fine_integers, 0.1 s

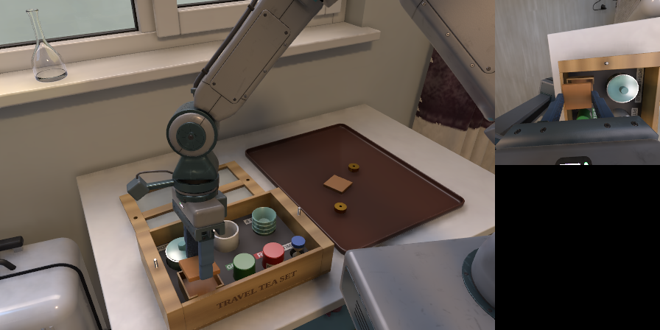R 222 442 111, -20 5 -98, 92 35 -17, 53. Base. Camera -236 413 594, 83 -10 -55, -12 -99 -1
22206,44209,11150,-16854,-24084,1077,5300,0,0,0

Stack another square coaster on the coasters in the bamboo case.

22208,44227,10533,-16848,-24090,1072,4492,-2,0,2
